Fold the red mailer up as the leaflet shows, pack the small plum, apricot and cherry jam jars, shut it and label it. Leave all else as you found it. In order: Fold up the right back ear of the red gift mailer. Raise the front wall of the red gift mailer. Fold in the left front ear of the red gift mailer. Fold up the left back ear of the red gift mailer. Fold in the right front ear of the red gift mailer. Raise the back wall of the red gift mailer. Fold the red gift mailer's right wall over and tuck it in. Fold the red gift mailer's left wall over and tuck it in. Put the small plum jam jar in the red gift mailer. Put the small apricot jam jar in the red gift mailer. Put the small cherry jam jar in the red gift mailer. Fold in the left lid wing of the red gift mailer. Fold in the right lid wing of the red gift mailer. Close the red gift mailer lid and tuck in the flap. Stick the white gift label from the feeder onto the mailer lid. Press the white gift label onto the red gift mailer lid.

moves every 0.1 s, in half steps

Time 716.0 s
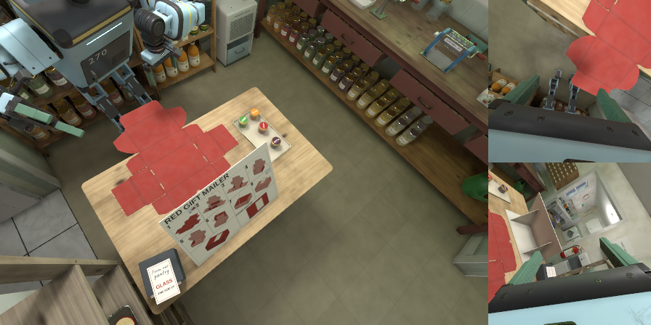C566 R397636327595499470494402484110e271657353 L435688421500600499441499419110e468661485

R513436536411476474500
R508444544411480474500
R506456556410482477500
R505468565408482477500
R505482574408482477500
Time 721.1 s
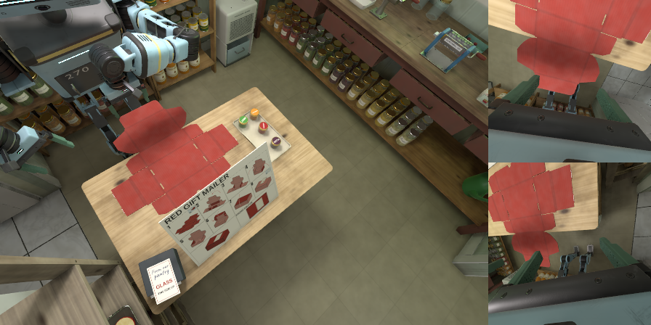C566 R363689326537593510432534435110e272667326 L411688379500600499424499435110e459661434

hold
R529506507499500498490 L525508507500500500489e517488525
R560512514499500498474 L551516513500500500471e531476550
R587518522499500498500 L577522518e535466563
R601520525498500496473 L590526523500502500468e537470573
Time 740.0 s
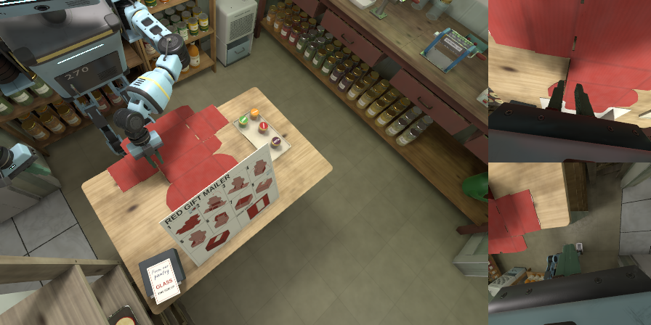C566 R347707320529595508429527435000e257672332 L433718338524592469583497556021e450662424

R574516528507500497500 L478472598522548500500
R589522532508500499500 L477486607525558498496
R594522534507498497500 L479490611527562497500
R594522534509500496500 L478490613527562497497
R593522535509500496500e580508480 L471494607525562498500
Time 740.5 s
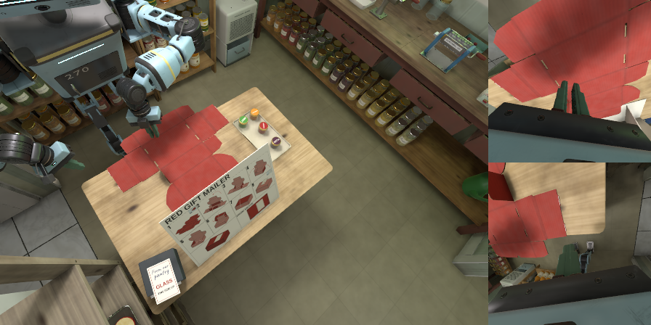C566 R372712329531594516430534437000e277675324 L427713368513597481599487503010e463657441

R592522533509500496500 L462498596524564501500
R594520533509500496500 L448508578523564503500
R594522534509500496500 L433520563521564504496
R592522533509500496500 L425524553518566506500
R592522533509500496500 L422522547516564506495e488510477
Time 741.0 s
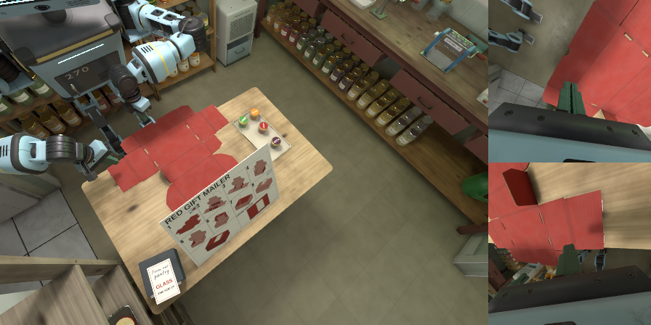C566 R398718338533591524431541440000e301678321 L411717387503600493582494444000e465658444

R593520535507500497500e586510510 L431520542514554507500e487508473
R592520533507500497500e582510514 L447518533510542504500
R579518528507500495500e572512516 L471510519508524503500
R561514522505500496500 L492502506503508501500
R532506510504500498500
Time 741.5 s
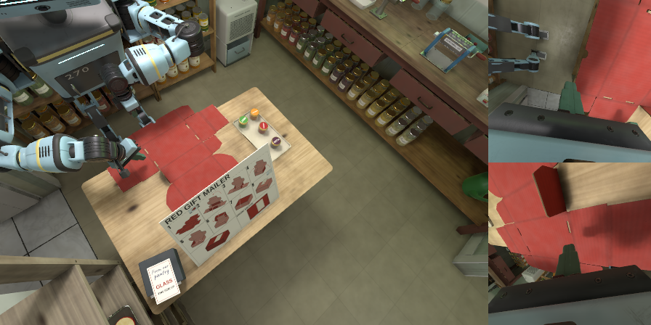C566 R419723345535589530432546443000e322682325 L402720393500600500565500424000e463659440

R510502502 L500500500
hold
hold
hold
B500505500
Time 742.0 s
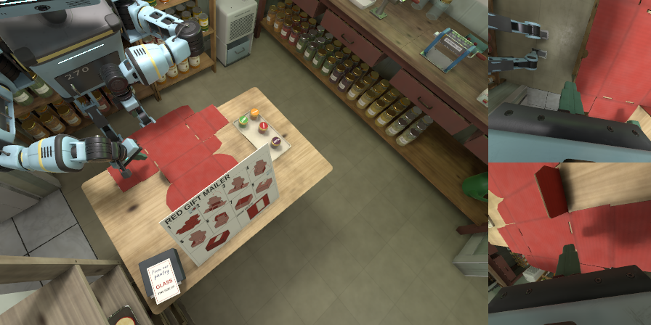C566 R419723345536588531432547443000e323682325 L402720393500600500565500424000e463660440

B501512500
B501520500
B501527500
B502530500
B502530500
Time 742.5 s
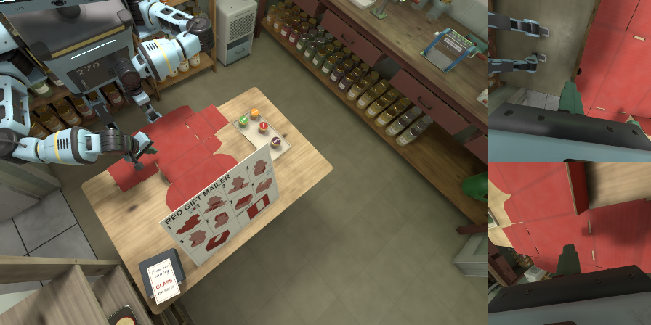C566 R429723353536588530432547443000e332682332 L412720401500600500565500424000e472660447

B502527500
B501522499
B501514500
B500506500
hold
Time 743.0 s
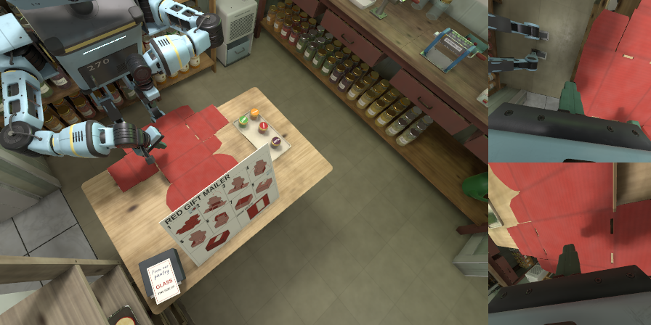C566 R436723358535588530432547443000e340682338 L419720406500600500565500424000e480660453

hold
hold
hold
hold
hold
hold
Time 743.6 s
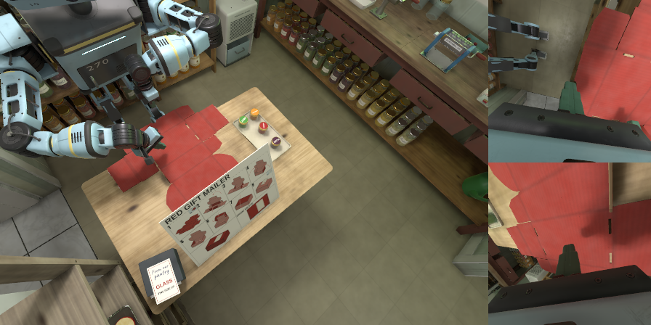C566 R436723358536588530432547443000e340682338 L419720406500600500565500424000e480660453

R500522500
R499546498
R499556498
R499550498
R500538500
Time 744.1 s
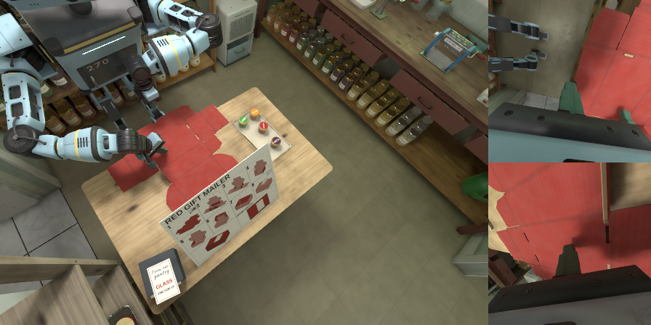C566 R436733357536588531432547443000e339687339 L419720406500600500565500424000e480660453

R500524500
R500512500
hold
R500506500500500500500
hold
L500506500
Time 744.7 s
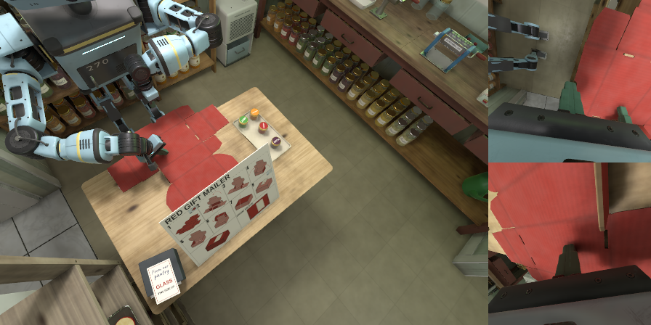C566 R436736357536588530433547443000e339689339 L418720406500600500565500424000e480660453

R500510500 L499532498
R500514500 L497560497
R500516500 L497574499
R500518500 L499572498
L502554499
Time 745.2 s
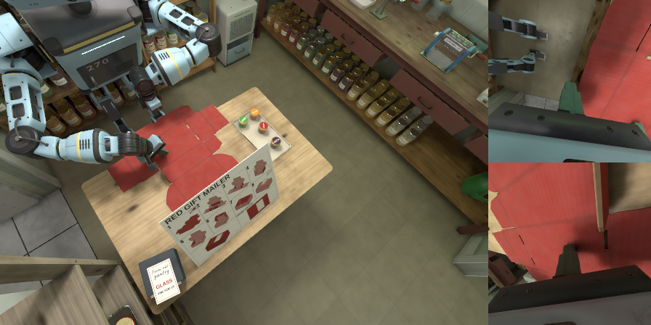C566 R436736357537588531433548443000e339689339 L418736406500600500565500424000e480668451

R500518500 L502534499
hold
L501504497
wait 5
L503500497
hold
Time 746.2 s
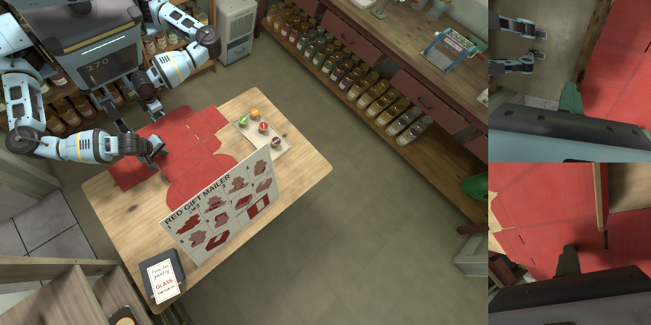C566 R436736357537588531433548443000e339689339 L418739405500600500565500424000e479671450

hold
hold
L508504492
L514506486
L518506482
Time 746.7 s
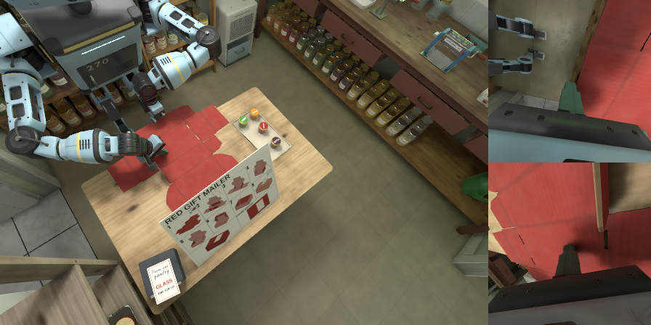C566 R436736357537588531433548443000e339689339 L419740404500600500565500424000e480671450

L518502482
L515500483
L509498485
L505492487494500496500
L506486489491500493500e497478497
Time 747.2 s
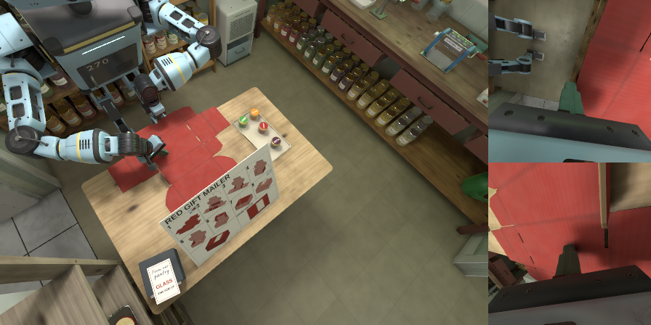C566 R436736357537588530433548443000e339689339 L421740403500600500565500424000e480671451

L505480487484500487500
R496518506 L507476486476500480500
L508476484471500477500
R496518506502498504500 L508472484468500476500
L511466480471500477500
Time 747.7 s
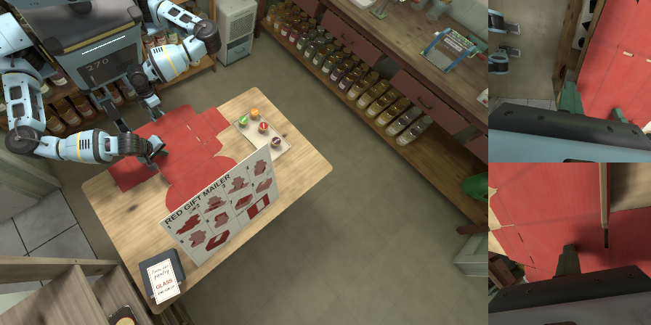C566 R436736357537588530433548443000e339689339 L422734401517597481562474426000e478664449

L513462479473500483500
L518464475476502490500
L519468473481504495500
L524472468487504499500
L527480467491504504500
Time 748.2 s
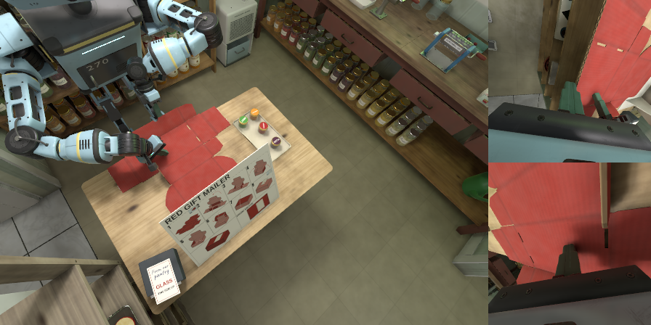C566 R436736357537588530433548443000e339689339 L426726396523590463558457431000e479659452

L531488465492502508500
L531494465496504510500
L533498465496504510500e514504524
L535504464496504510500
L533510465501502508500
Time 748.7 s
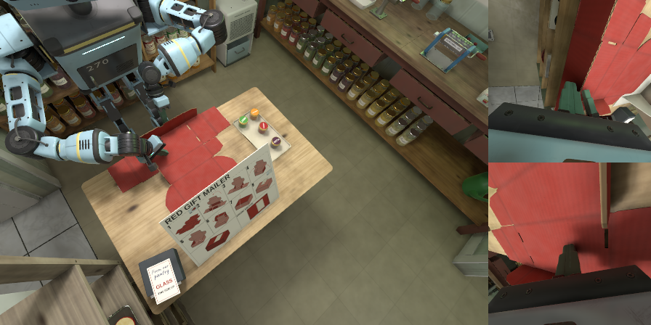C566 R436736357537588530433548443000e339689339 L434724386513590459559460430000e484661459

L531516465505500507500
L528522469508500508500
L524526475510500509500
L518526482509500507500
L514522486507500506500
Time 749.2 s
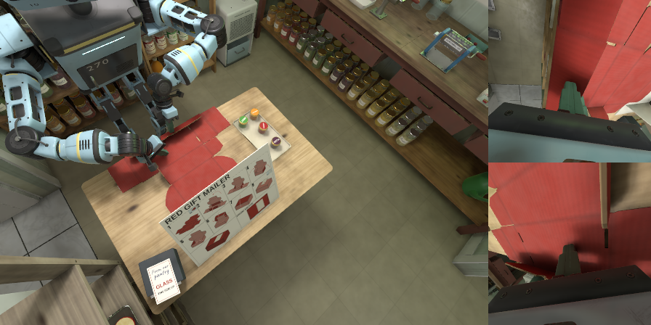C566 R436736357537588530433548443000e339689339 L440728379506594465562469427000e484665458

L508516492
hold
hold
hold
hold
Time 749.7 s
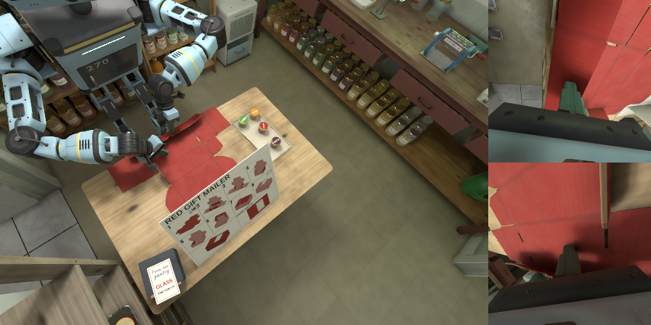C566 R436736357537588530433548443000e339689339 L440729379505594466562470427000e484665458

hold
hold
L504508498
hold
L501500502499500498500
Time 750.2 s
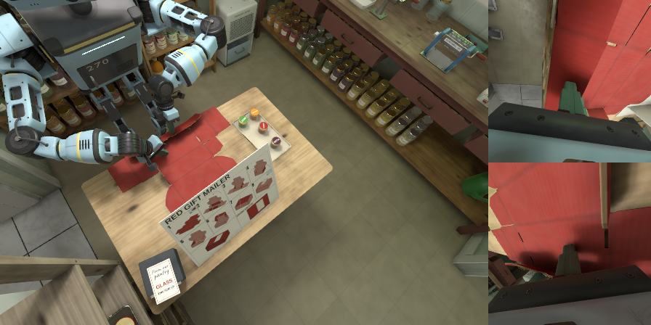C566 R436736357537588530433548443000e339689339 L440729379505594466562470427000e484665458

L497486508496504495500
L490476517493506494500
L481474527
L473480535500500500500e502478510
L471488536505498502500
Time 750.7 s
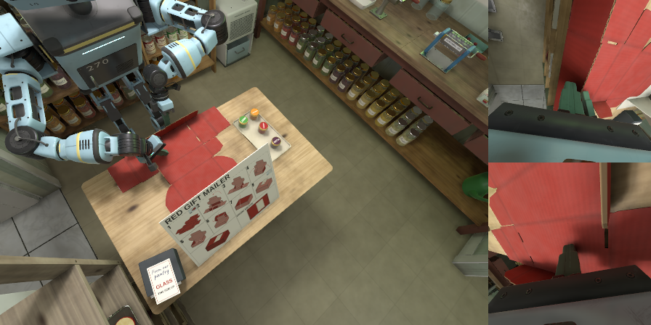C566 R436736357537588530433548443000e339689339 L435723386507593463559467427000e485662460

L473496533509500507500
L475504528511500511500
L486506528509508507500
L502506530504524498500
L512508534499538492500
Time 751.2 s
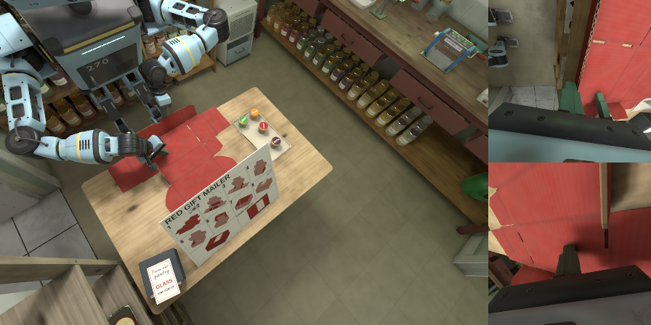C566 R436736357537588530433548443000e339689339 L432724394501595469551473418000e486661463

L518510542496548486500
L521510545496556484500
L524510546496558484500e522498564
L525514539496556484500e518500560
L528514530494556481500e513502551
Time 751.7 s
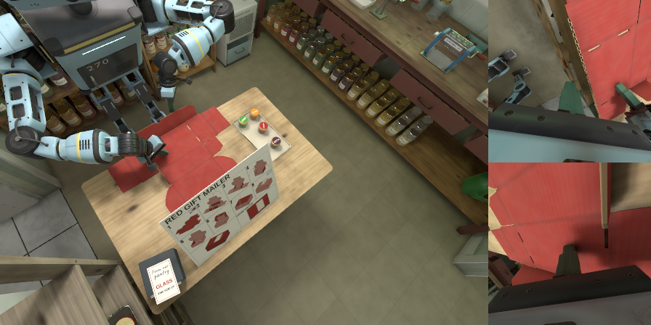C566 R436736357537588530433548443000e339689339 L438727406498594465499465406000e492662478

L531516522493556479500e512504549
L532518519495556478500e510504546
L533520517495554478500e506504541
L534518514494554476500
L534518514494554476500
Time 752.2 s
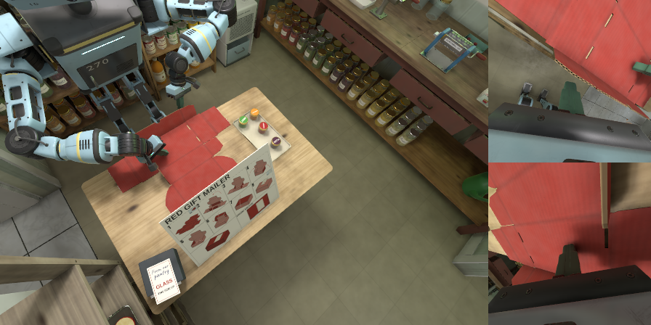C566 R436736357537588530433548443000e339689339 L447732411498592460445466424000e494663490

L532520515495556478500
L534514510494548481500
L537506500496534486500
L528500495499520492500
L514500496
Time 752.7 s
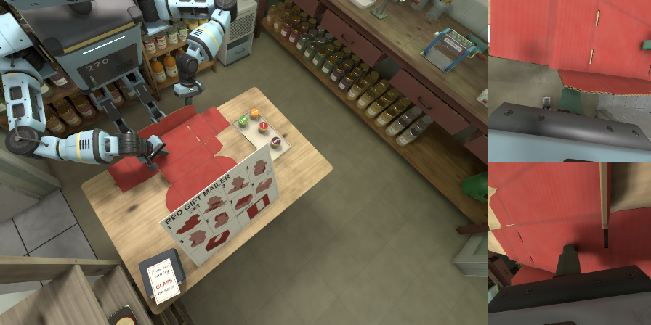C566 R436736357537588530433548443000e339689339 L455734412496590458420472448000e495664499

hold
L502500499
hold
L505498496
L511496491e498490496
L520492485
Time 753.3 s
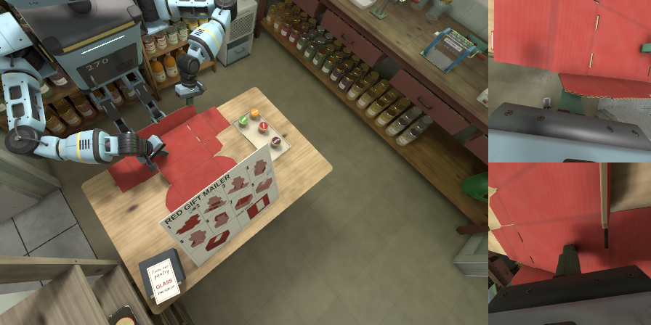C566 R436736357537588530433548443000e339689339 L457733410497590458420472447000e495663499

L524490479
L522490474
L519488468
L514488462
L508486458
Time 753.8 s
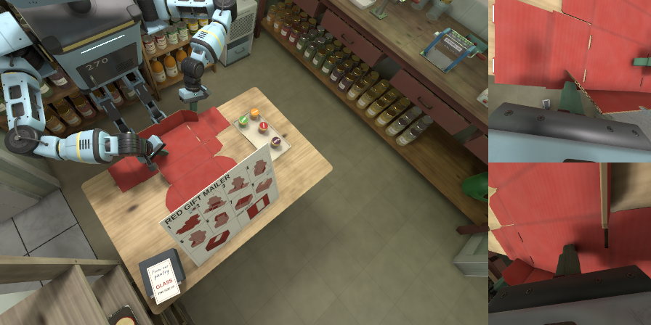C566 R436736357537588530433548443000e339689339 L462730402496591458420472447000e494662494

L501488456
L491490456
L481494458e493492453
Re502508499 L473496461e492490454
L468500470e492496460
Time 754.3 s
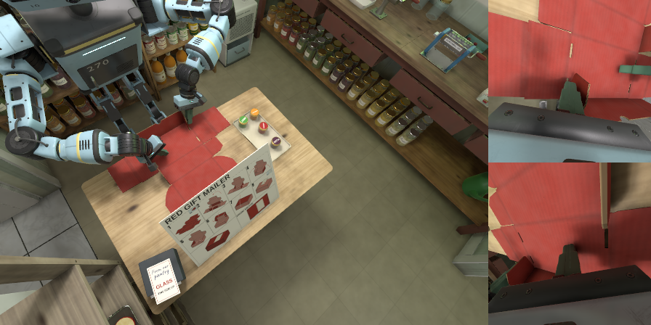C566 R436736357537588530433547443000e339689339 L457728391497591458420472447000e493660482

L465500473497500499500e492496464
L462510486e490502465
L463504489
L466508497
L470514506
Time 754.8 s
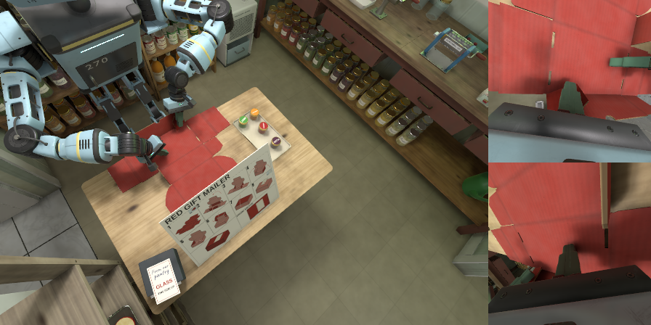C566 R436736357537588530433548443000e339688339 L447730389497590457420472447000e490659474

L478508505
L483506505
L488504503
hold
L500502500
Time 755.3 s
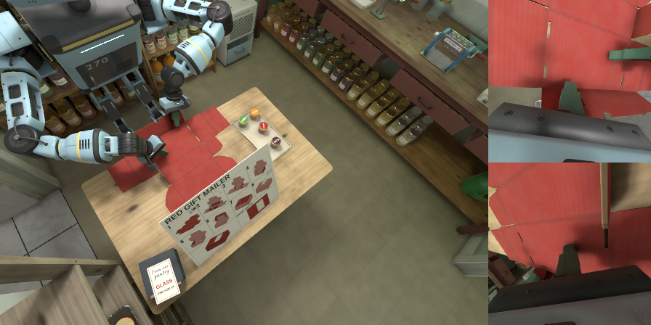C566 R436736357537588530433548443000e339688339 L443731390497590457420472447000e490660472

hold
hold
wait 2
L500502500
hold
hold
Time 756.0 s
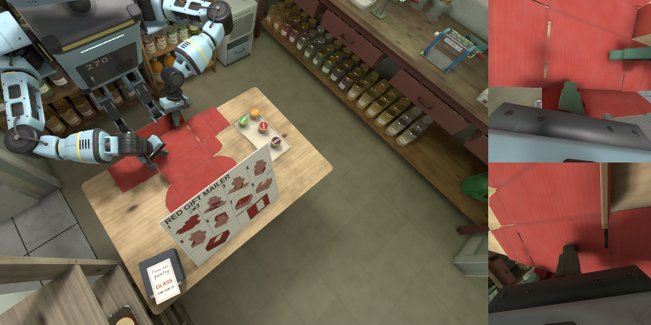C566 R436736357537588530433548443000e339688339 L443731390497590457420472447000e490660473

L500500500
hold
hold
L516494498493500494500
L531488496486500488500
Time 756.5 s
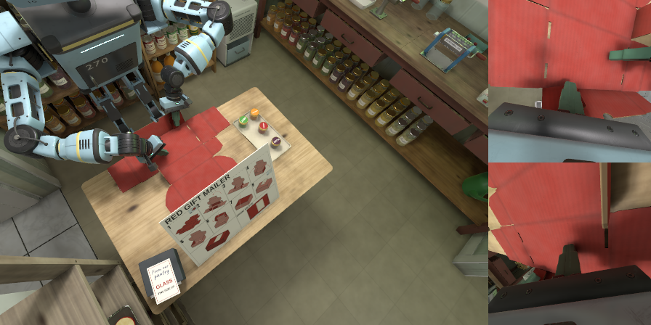C566 R436736357537588530433548443000e339688339 L445730390498589455419473448000e490660474

L540486498490500491500
L545488505
L547494513
L544498523
L538500528
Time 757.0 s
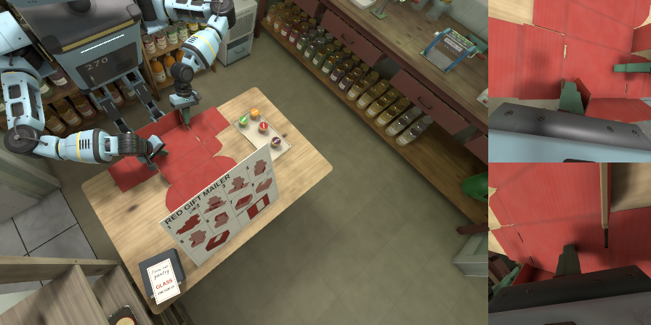C566 R436736357537588530433548443000e339688339 L456728392502587451418473449000e493660483

L533504527503500501500
L543510510518498506500
L560514488534496510500
L571514473541496511500e486486434
L574512469543496510500
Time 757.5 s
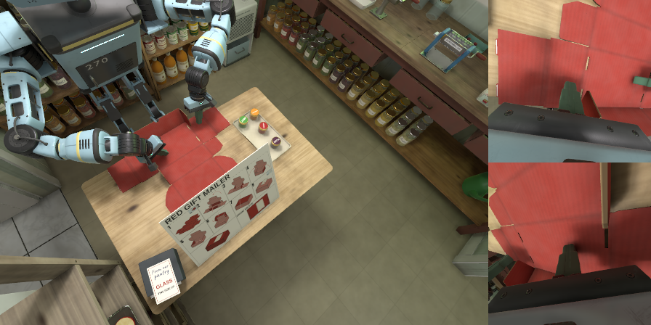C566 R436736357537588530433548443000e339688339 L470730392497596470421480443000e492659481

L576510469537496506500
L577510461530498500500
L579510454524498494500
L569520456517498493500
L556530464512498493500
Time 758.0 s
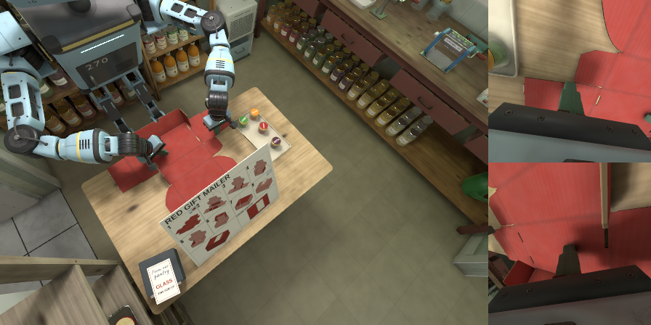C566 R436736357537588530433548443000e339688339 L490734382497600497422496437000e484663459

L535534479
L512528493502500495500
L504518500
L502508499499500498500
hold
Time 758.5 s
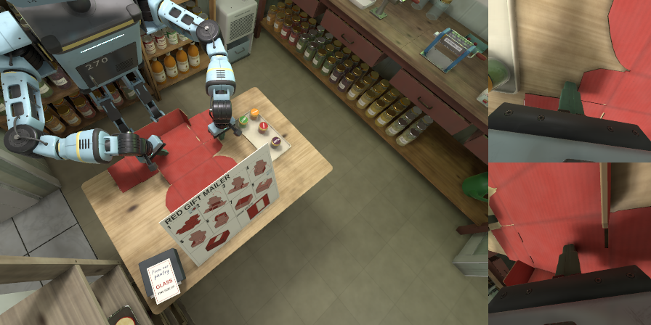C566 R436736357537588530433548443000e339688339 L494738379500600500422500437000e481667453

hold
L496504495
L489502489
L483502485
L485502485
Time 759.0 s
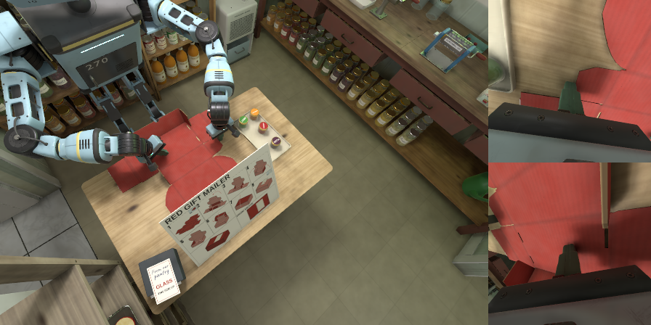C566 R436736357537588530433547443000e339688339 L492738378501600501422501437000e480667452

L488502488
hold
L490496491496500506500
L490490491491500510500
L488486492485500517500
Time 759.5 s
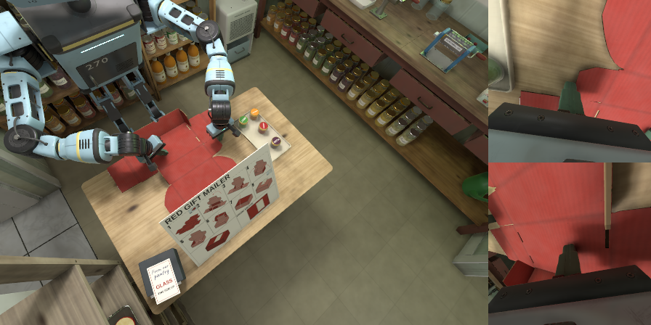C566 R436736357536588530433547443000e339688339 L492737377497600497423496437000e480667453

L487482490480502524500
L487482490477502529500e519504535
L486482488476500530500e519508535
L484480487476500525500
L480480484478500520500
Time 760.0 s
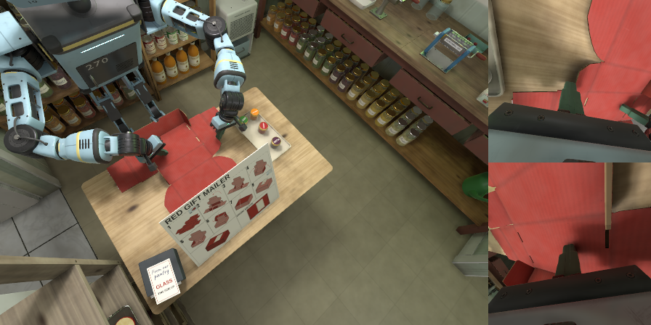C566 R436736357536588530433547443000e339688339 L490731376475594478427466441000e486669461

L474478480480502515500
L471482477480502508500
L475484476485500500500
L477488477490498496500
L475492476491500493500
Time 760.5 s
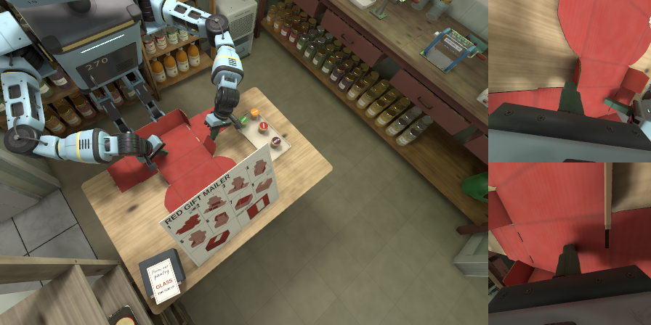C566 R436736357537588530433547443000e339688339 L483726370472590465427457447000e488669465

L476498478492500490500
L475500476493500488500
L472504475493500488500
L473508477498498490500
L476512478503498492500
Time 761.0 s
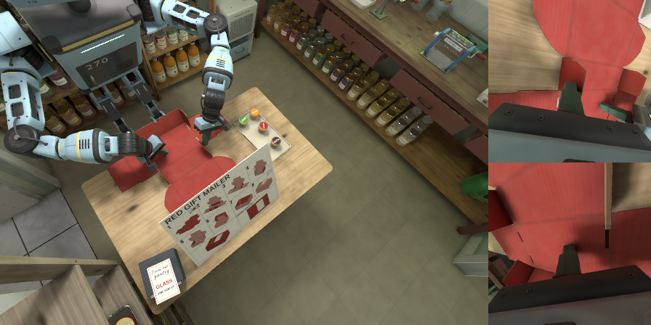C566 R436736357537588530433547443000e339688339 L476727364482590461423462448000e487667463

L478516479507498491500
L482520482509498490500
L485522485509498490500
L486526486509496490500
L489528489509496490500
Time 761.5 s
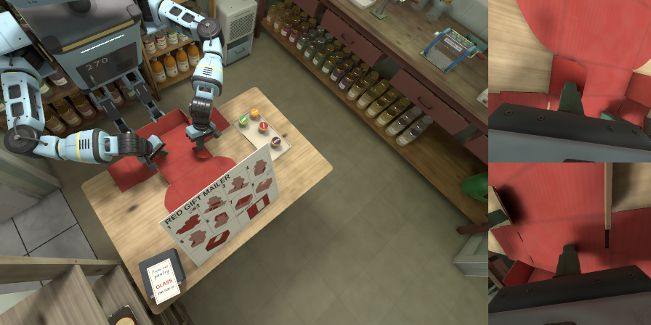C566 R436736357537588530433547443000e339688339 L470733360492594467422474444000e481666454

L492528492511496489500
L496524495512496486500e476490469
L497518497512496486500
L498512496
hold
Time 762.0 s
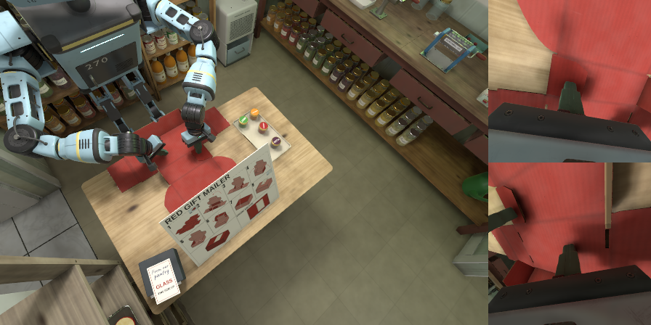C566 R436736357537588530433547443000e339688339 L470736359503597475422487439000e476663447

hold
L503492501488506514500
L508472503480510526500
L520462511481508523500
L524466516486504514500
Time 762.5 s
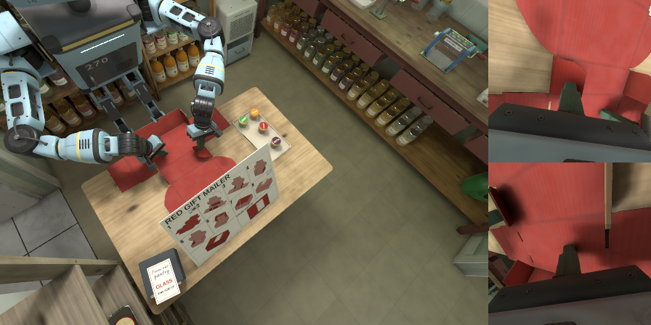C566 R436736357537588530433547443000e339688339 L472730361488593465422469446000e482665455

L528476521494502507500
R500514504 L532482524
R500490504 L532488524502500499500
R496462502 L529494523505498496500
R480436489499500503500 L526500522509496490500
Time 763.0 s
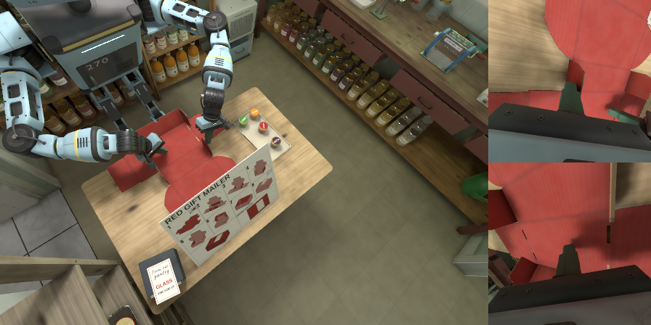C566 R435733357536588530433547443000e339686339 L479726366487593465422469446000e486664462

R454430473497502503500 L522498521512496488500
R431446459495502504500 L508474520522498500500
R417462452496502506500 L489450520529498512500
R414470449497502508500 L450450510524500510500
R414472454494502507500 L416466502513500501500e481462480
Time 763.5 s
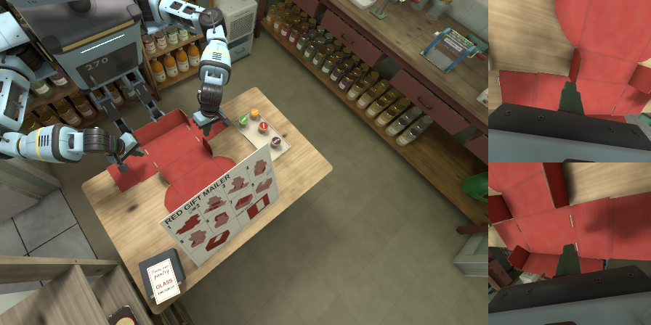C566 R415718346532591526429541442000e323678335 L475717371487598483423480440000e483658458

R409480469489502505500 L400486494504500494500e481464480
R404492488486502504500 L397506486498500494500
R407510515483502501500e410490507 L403530475496500495500
R418526538480502498500e414494512 L415548468
R436542555481500497500 L436570472
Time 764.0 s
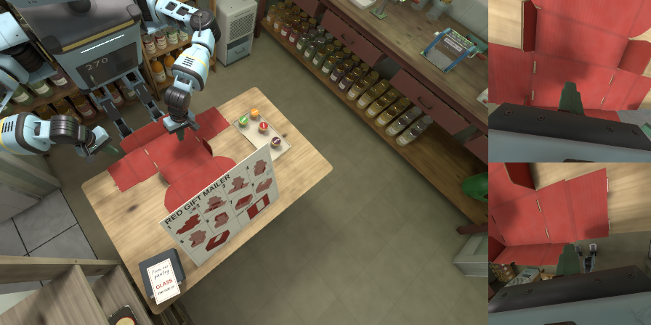C566 R390720349532594510428531438000e299675336 L449724366492598482422483440000e477654450

R457554563486500497500 L461580479
R490560565485500491500 L481568491
R518560560480500484500 L495550498
R534546544476500480500 L500536500
R539526527474500478500 L500528500
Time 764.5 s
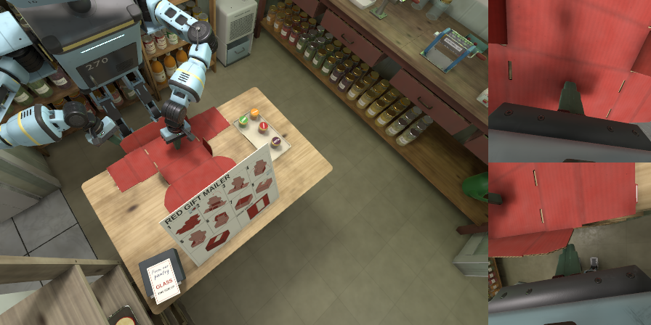C566 R392734363543590492431527433000e297683337 L446737365492598482422482440000e474663445

R526512511483500485500 L500522500
hold
hold
hold
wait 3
R502500495
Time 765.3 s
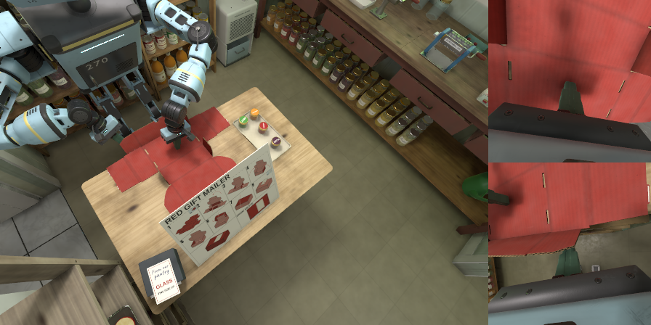C566 R394735364547587488432527431000e299685337 L446737365492598482422482440000e474663445

hold
hold
hold
R508494484
R513488469
